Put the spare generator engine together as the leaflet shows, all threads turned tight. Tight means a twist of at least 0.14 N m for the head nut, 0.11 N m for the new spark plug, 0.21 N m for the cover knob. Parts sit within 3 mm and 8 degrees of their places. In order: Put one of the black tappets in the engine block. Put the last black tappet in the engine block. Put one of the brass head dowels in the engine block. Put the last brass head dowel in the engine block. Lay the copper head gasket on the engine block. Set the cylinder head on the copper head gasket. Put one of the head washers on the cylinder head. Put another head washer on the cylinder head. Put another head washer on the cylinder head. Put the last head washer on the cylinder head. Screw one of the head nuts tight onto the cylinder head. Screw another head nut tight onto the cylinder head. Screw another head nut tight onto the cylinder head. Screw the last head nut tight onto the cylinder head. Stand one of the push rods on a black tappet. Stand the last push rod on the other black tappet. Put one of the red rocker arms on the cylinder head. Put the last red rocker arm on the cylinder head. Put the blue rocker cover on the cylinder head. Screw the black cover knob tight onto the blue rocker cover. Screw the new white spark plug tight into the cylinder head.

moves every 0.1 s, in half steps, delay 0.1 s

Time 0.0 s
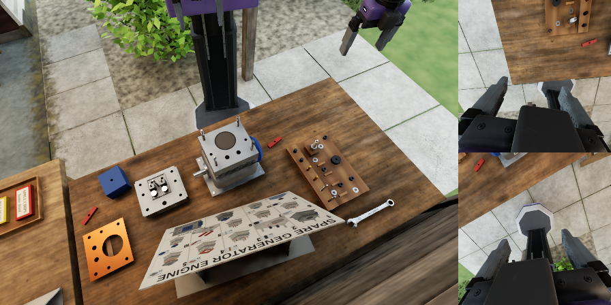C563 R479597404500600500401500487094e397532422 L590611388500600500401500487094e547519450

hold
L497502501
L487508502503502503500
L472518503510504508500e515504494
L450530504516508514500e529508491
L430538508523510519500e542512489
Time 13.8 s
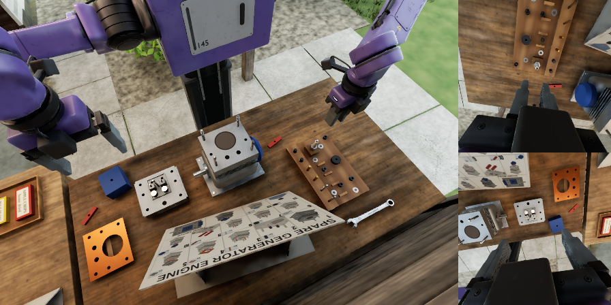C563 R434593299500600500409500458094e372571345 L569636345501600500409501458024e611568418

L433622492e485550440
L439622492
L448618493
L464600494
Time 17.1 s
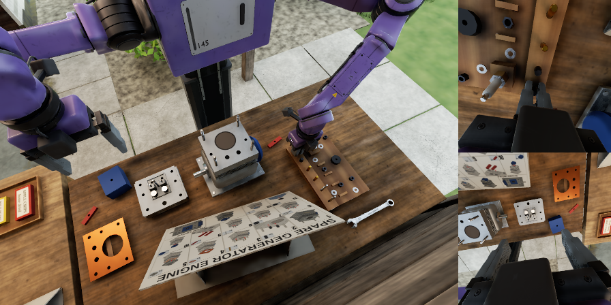C563 R434593299500600500409500458094e372571345 L554678342500600500409500459010e604586399

L488442504
L473424510
L454404512e496450494
L439390513e492444491
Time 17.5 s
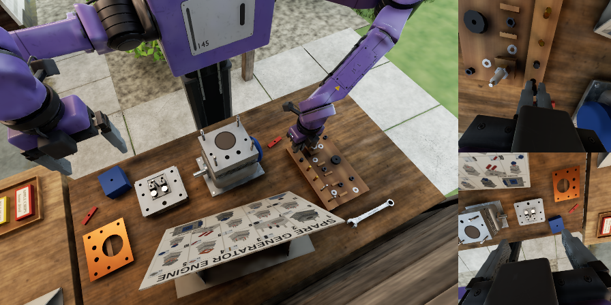C563 R434593299500600500409500458094e372571345 L552670343500600500409500459010e605583400

L427384511e483438482
L421386509e475432474
L417388501e462432464
L411392495e455434459
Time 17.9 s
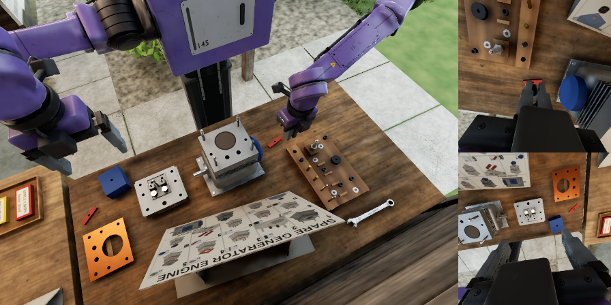C563 R434593299500600500409500458094e372571345 L541651345500600499409500459010e602573397

L405400487e443438451
L398408478e431440447
L393422466e419450441
L387438453e406464434
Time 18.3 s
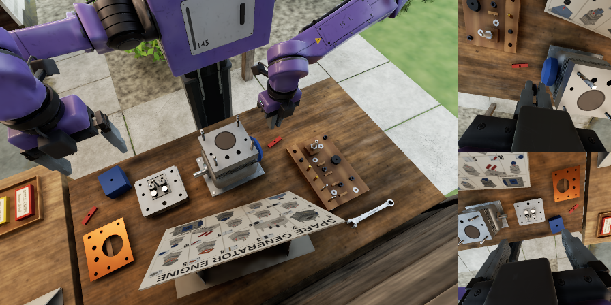C563 R434593299500600500409500458094e372571345 L526633343501600500409500459010e593562390

L389464436e399482431
L391490424e393502430
L404520416e396526433
L418542417e406544440
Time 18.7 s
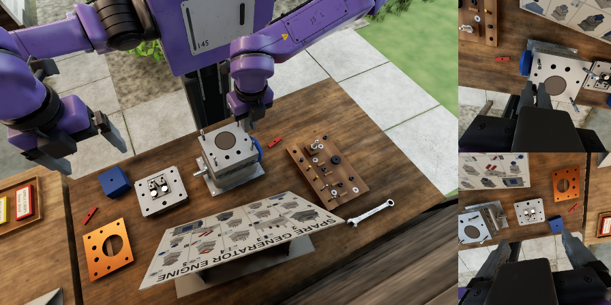C563 R434593299500600500409500458094e372571345 L507626334501600500409501459010e576557378

L446552431
L468550451
L486536472
hold
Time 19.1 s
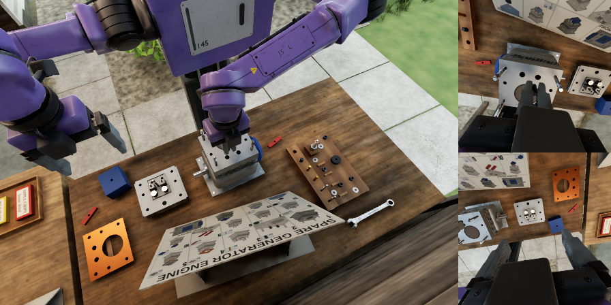C563 R434593299500600500409500458094e372571345 L495633322501600501409501459010e562564370

hold
hold
hold
L502510501
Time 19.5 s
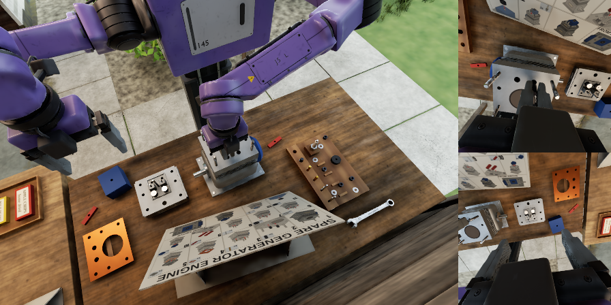C563 R434593299500600500409500458094e372571345 L495635321500600500409500459010e561565369

L501520503
L501524503
L501520503
L500512500
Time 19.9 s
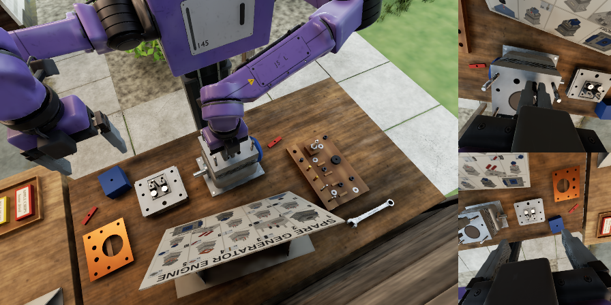C563 R434593299500600500409500458094e372571345 L495638321500600500409500459010e561566369

L500508500
hold
hold
hold
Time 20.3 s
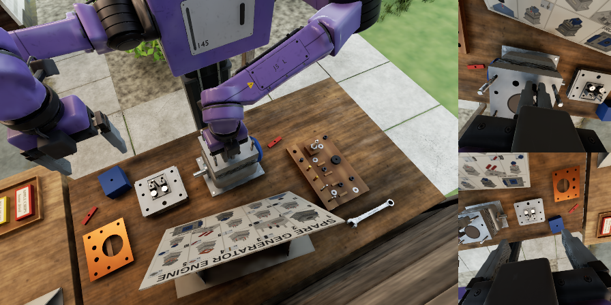C563 R434593299500600500409500458094e372571345 L495639321500600500409500459010e561567369

L500506500
L500512500
L500518500
L502518501
L502514501e504512499
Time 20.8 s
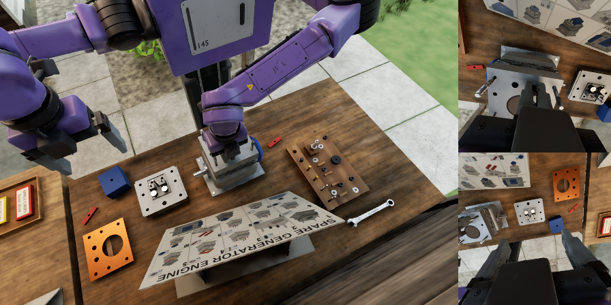C563 R434593299500600500409500458094e372571345 L495641321500600500409500459010e561568369

hold
hold
hold
L500500500500500500510
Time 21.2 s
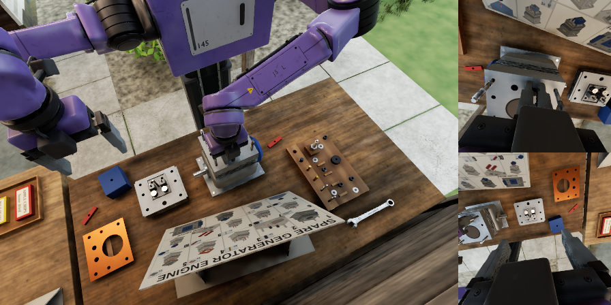C563 R434593299500600500409500458094e372571345 L495643321500600500409500459010e561569368

hold
hold
hold
L499496502
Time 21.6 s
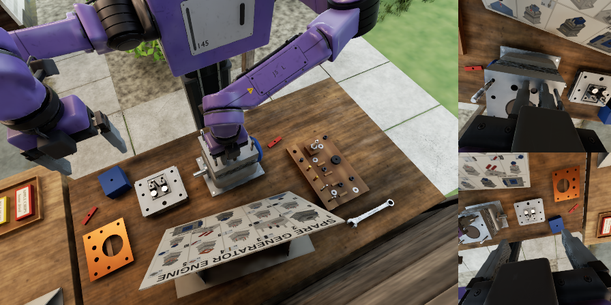C563 R434593299500600500409500458094e372571345 L495643321500600500409500459020e561569368

L499478502
L500456500
L500432500e503466510
L504420499e505464510
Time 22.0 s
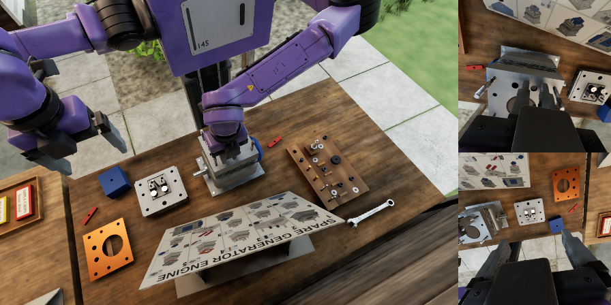C563 R434593299500600500409500458094e372571345 L495640321500600500409500459020e561567369

L522438493
L544472481500502500500
L577512473500504500500
L601540471500508500500e561534514
